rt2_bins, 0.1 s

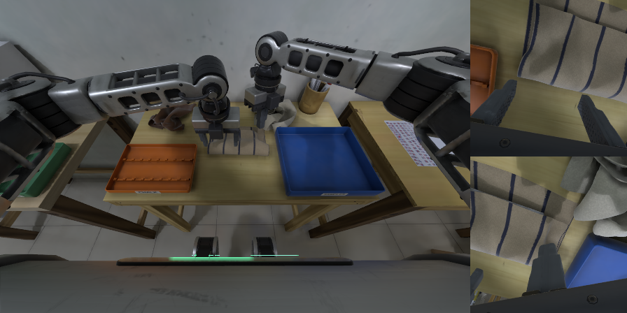R 487 -84 72, -16 1 -99, 52 -85 -9, 0. L 412 43 72, 10 -1 -99, -1 -100 1, 80. Base. Head 0 56. Camera 111 0 440, 56 0 -83, 0 -100 0

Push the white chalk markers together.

0 131 130 128 129 126 141 255 126 126 127 128 124 128 70 128 128 128 128 128
